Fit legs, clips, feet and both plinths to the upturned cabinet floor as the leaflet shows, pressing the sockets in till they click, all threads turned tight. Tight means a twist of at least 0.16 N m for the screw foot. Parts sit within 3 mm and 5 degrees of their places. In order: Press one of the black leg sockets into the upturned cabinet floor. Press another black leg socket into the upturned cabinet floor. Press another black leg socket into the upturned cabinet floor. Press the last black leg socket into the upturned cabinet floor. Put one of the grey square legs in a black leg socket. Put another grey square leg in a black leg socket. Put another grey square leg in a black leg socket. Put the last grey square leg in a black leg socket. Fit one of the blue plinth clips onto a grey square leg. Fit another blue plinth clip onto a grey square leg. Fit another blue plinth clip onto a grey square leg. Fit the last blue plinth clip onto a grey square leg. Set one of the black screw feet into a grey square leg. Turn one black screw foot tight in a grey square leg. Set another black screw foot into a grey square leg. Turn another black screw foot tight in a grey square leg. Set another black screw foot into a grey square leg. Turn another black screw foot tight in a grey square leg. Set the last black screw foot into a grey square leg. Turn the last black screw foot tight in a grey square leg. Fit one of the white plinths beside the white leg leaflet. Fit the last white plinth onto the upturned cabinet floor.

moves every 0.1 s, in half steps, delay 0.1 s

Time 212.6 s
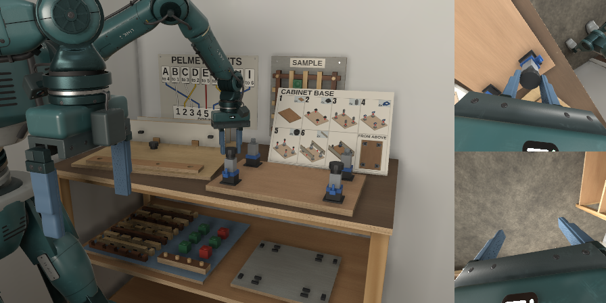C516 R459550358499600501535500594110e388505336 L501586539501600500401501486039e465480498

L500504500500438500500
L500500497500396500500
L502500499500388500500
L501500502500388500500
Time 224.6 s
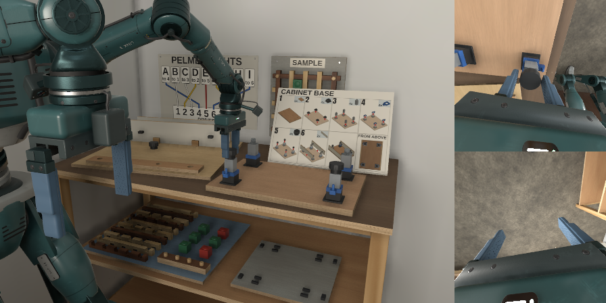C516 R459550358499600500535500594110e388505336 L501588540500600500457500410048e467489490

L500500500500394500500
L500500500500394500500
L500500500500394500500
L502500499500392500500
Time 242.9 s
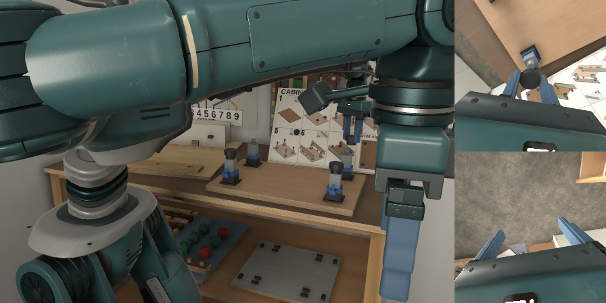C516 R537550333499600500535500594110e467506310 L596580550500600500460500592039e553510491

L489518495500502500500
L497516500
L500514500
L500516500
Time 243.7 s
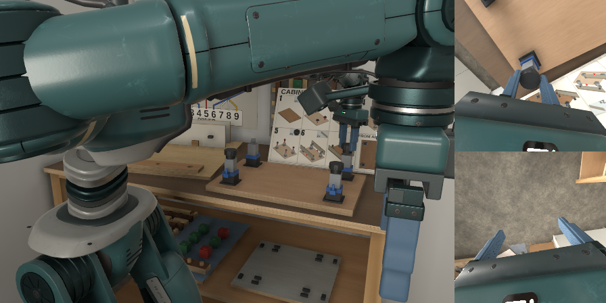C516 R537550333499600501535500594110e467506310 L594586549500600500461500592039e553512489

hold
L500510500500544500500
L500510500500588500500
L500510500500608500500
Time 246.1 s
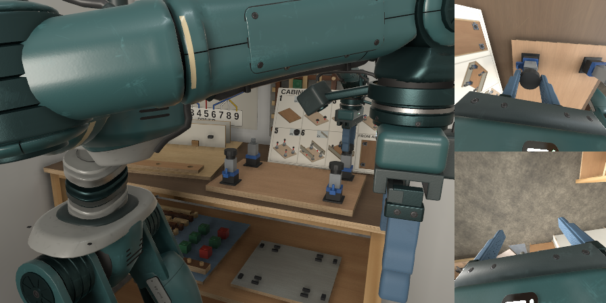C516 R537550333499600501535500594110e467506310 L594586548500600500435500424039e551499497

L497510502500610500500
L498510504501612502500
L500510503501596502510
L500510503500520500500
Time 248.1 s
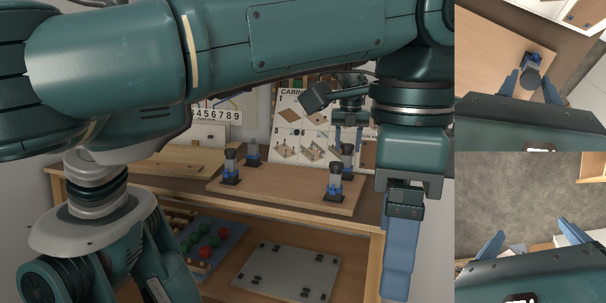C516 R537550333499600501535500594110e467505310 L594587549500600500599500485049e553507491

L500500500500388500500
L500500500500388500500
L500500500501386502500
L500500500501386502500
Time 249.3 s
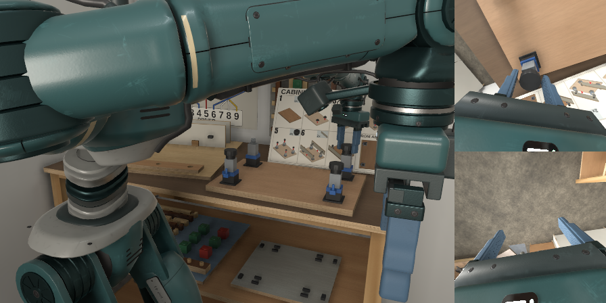C516 R537550333499600501535500594110e467506310 L594587549500600500447500585049e554514489

hold
L500500500500546500481
L500500500500592500500
L500500500500610500500
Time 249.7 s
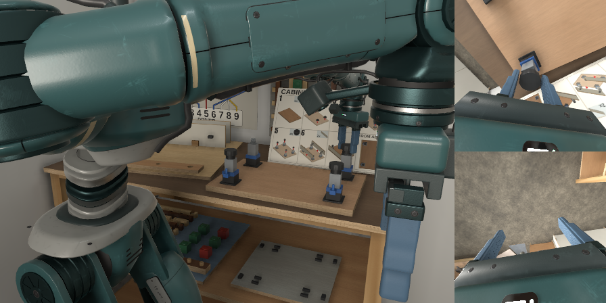C516 R537550333499600501535500594110e467506310 L594587549500600500467500594040e554513489

L500502500500612500500
L500502500500614500500
L500500500500614500500
L500500500500612500500
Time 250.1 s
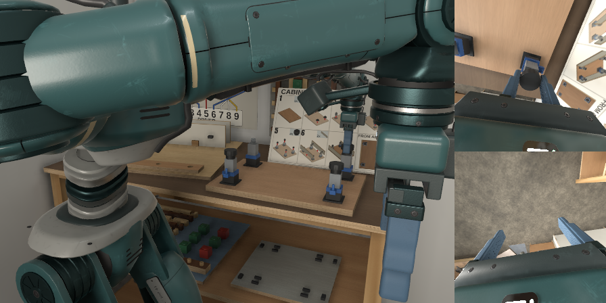C516 R537550333499600501535500594110e467505310 L594587549500600500548500588039e553512489

L500500500498612501500e499486508
L500502500498614501500
L500502500500614500500
L500502500500614500500
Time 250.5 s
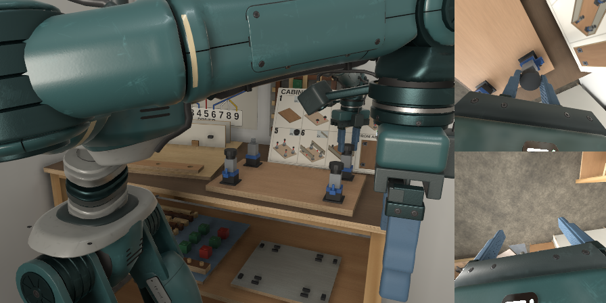C516 R537550333499600501535500594110e467505310 L594587549500600500597500524039e553509490

L500502500498614501500
L498502501498612501500
L498502501500612500500e496480508
L498502501500614500500
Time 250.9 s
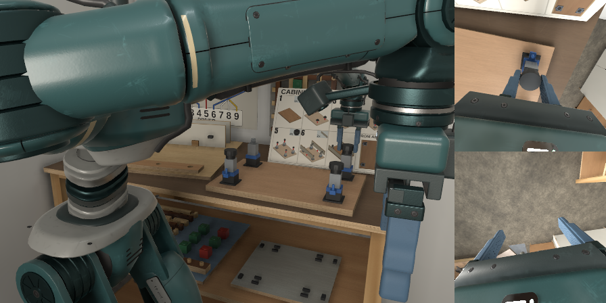C516 R537551333499600501535500594110e467505310 L594588549500600500583500445039e553507491

L498502501498614501500
L498502501498612501500
L500502500501614502500
L500502500501614502500
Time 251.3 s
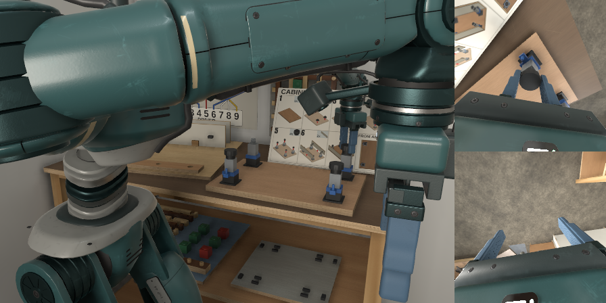C516 R537550333499600501535500594110e467506310 L594588549500600499515499401039e552503494

L498502501500612500500
L498502501500612500500
L500502500500614500500
L500502500500612500500
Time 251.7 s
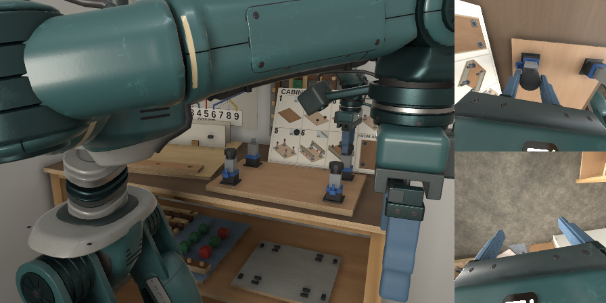C516 R537550333499600501535500594110e467506310 L594588549500600500437500423039e551500496

L501502502498612501500
L500502500498614501500
L500502500500598500510e491480526
L500502500500522500500
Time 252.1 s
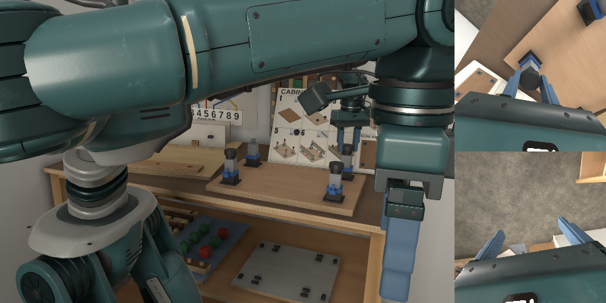C516 R537550333499600501535500594110e467506310 L594588549500600500400500493039e550497500

L498500501500438500500
L502498499500394500500
L502500499500386500500
L500500500500386500500
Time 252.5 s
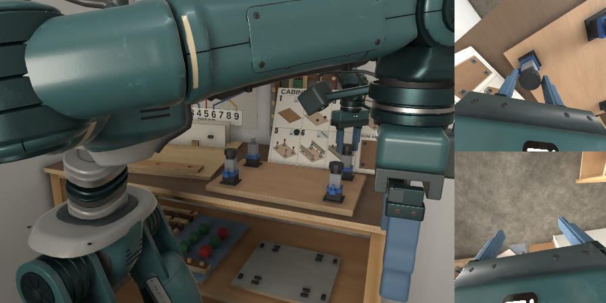C516 R537551333499600501535500594110e467506310 L594588549500600500412500452049e550497499

L500500500500388500500
L500500500502388499500
L500500500502388499500
L500500500500386500500
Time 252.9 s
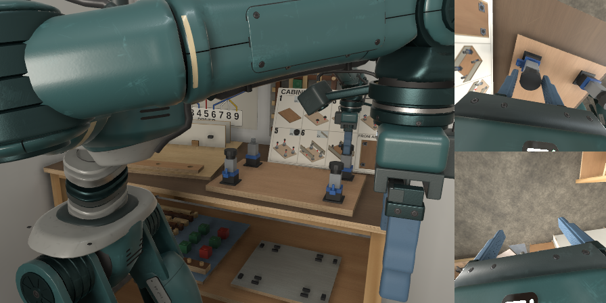C516 R537550333499600500535500594110e467506310 L594588549500600500476500403049e552501496

L500500500500388500500
L502500499500388500500
L502500499500388500500
L500500500500386500500
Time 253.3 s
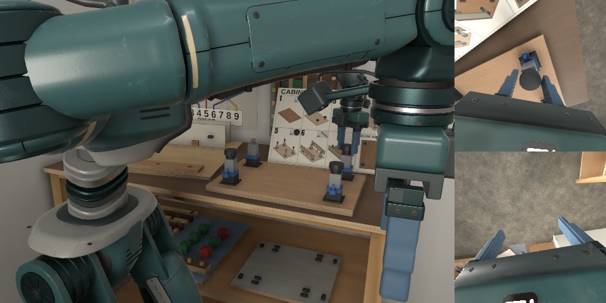C516 R537550333499600501535500594110e467506310 L594588549500600500556500417049e553505493

L498500501500388500500
L498500501501386502500
L500502500501386502500
L502500499502388499500
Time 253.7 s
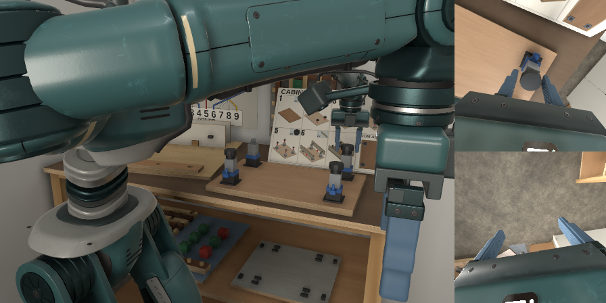C516 R537550333499600501535500594110e467506310 L594588549500600500599500486049e553508491

L500500500502388499500
L500500500500386500500
L500500500500386500500
L500500500500388500500
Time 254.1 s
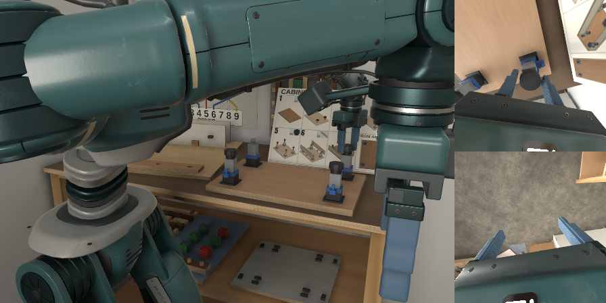C516 R537550333499600501535500594110e467506310 L594588549500600500577500564049e553511489

L500500500500388500500e500504500
L500500500500388500500
L500500500500388500500
L500500500500386500500
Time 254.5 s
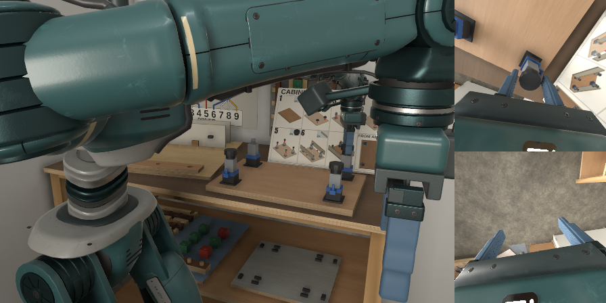C516 R537550333499600501535500594110e467506310 L594588549500600500506500600049e553512489

L500502500500394500500
L500500500500434500500
L500500500500474500500
hold
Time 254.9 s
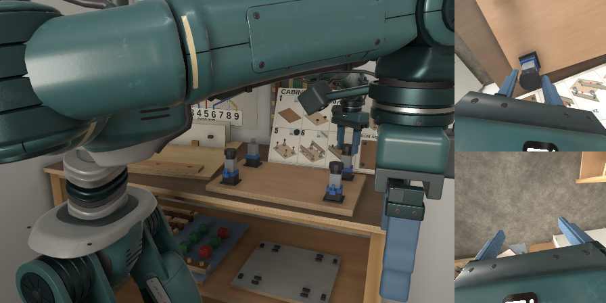C516 R537550333499600501535500594110e467506310 L594588549500600500447500585049e554514488

hold
L500500500500548500481
L500500500500594500500
L500500500500612500500
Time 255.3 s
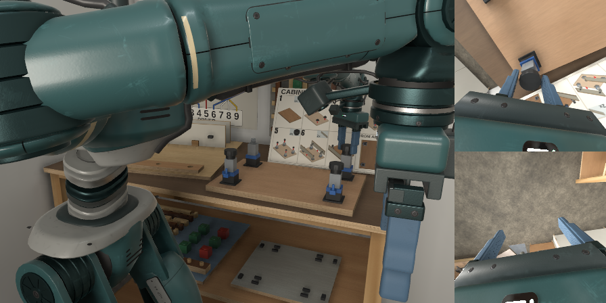C516 R537550333499600501535500594110e467506310 L594588549500600500467500595042e554514488

L500500500500612500500
L500500500500612500500e501486509
L500500500498612501500
L500500500498614501500
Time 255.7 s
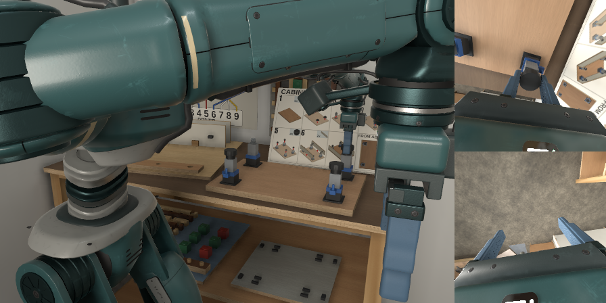C516 R537550333499600501535500594110e467506310 L594588549500600500547500588038e553512489

L500500500500614500500
L500500500500612500500
L500500500500612500500
L500500500498612501500
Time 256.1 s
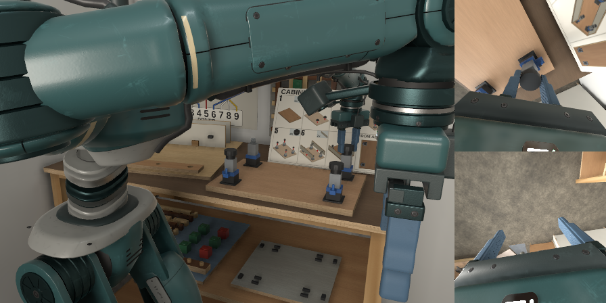C516 R537551333499600501535500594110e467506310 L594588549500600500597500524038e553510490

L500500500498614501500
L498500501500614500500
L497500500500614500500e497478510
L498500501500612500500
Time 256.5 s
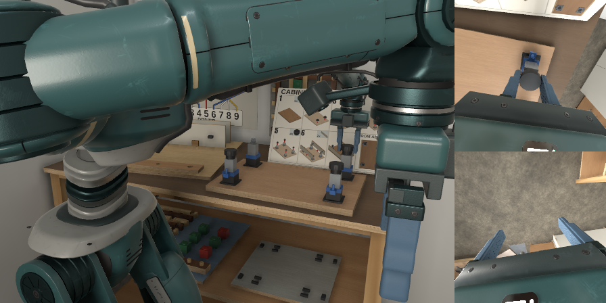C516 R537551333499600501535500594110e467506310 L594588549500600500583500444038e553508491

L498500501500612500500
L498500501500614500500
L498500501501614502500
L498500501501614502500
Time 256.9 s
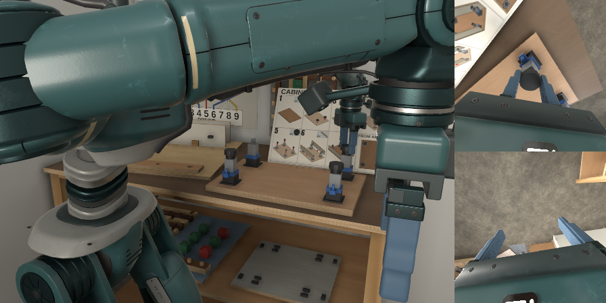C516 R537550333499600501535500594110e467506310 L594588549501600500515500401038e552504494

L498500501501614502500
L498500501500612500500
L498500501500612500500
L498500501501614502500
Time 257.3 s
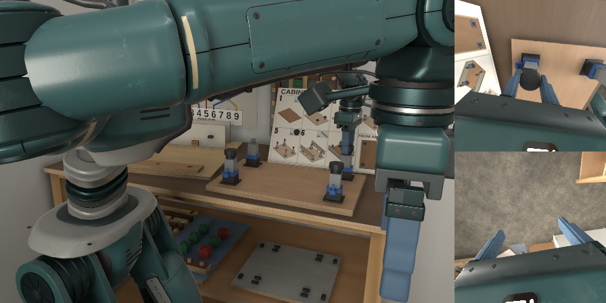C516 R537550333499600501535500594110e467506310 L594588549501600500437500422038e551500496

L500500500501612502500
L500500503500612500500
L501500502500598500510
L500500500500524500500
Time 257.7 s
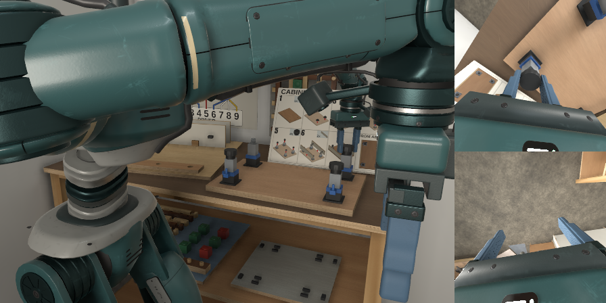C516 R537551333499600501535500594110e467506310 L594588549500600500400500493038e550497500

L500500500501442502500
L500500500501400502500
L502500499500392500500
L502500499500392500500
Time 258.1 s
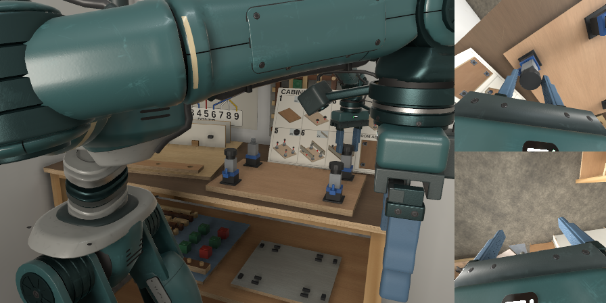C516 R537551333499600501535500594110e467506310 L594588549500600500411500455048e551498499

L500500500500392500500
L500500500502394499500
L500500500502394499500
L500500500500392500500
